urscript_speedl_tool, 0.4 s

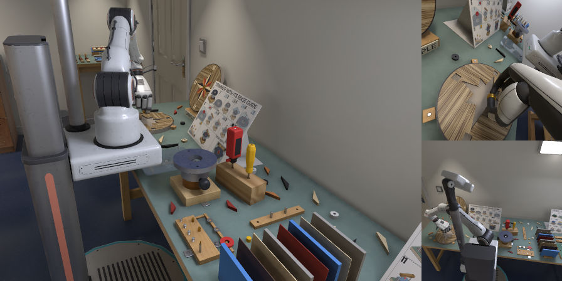R -331 550 1552, -6 99 9, 45 10 -89, 0, tips 25 50 154, 26 79 157, 9 64 89, -15 61 80, -31 59 72. Base. Camera 1434, 2 41 91, 100 -4 0

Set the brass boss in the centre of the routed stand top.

speedl(in_tool([-0.001, 0.000, 0.049, 0.01, -0.01, 0.00]), a=5)
rq_move(255)
set_thumb([0.000, 0.000, 0.000])
set_index([0.000, 0.000, 0.000])
set_middle([0.000, 0.000, 0.000])
set_ring([0.000, 0.000, 0.000])
set_little([0.000, 0.000, 0.000])
set_base([0.000, 0.000, 0.000])
